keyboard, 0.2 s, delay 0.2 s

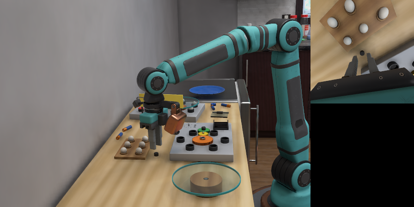R -26 488 1180, 0 100 0, 53 0 85, 28. Camera 1392, -2 28 96, 100 6 0

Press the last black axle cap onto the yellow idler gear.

> a1 f10
